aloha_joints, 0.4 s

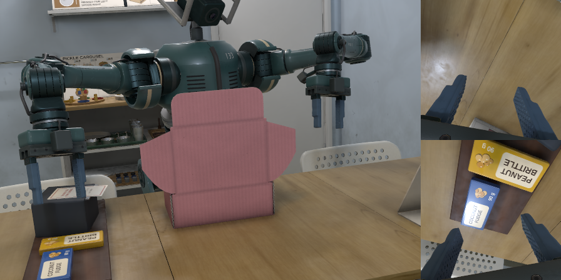R joints 110 66 -114 62 99 -71 -22, 548 -561 132, 30 -5 -95, -27 95 -13, 73. L joints 100 44 -90 105 94 -81 60, 483 137 159, 19 -17 -97, 6 98 -16, 60. Torso joints 264. Base. Camera 1428 -696 398, -87 45 -21, 47 88 -6
[1.750, 0.759, -1.571, 1.836, 1.637, -1.410, 1.045, 0.55, 1.928, 1.145, -1.994, 1.084, 1.724, -1.244, -0.390, 0.67, 0.264, 0.000, 0.000, 0.000]

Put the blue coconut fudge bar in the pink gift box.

[1.750, 0.759, -1.571, 1.835, 1.637, -1.410, 1.045, 0.55, 1.862, 1.107, -1.974, 0.998, 1.742, -1.176, -0.135, 0.67, 0.264, 0.000, 0.000, 0.000]
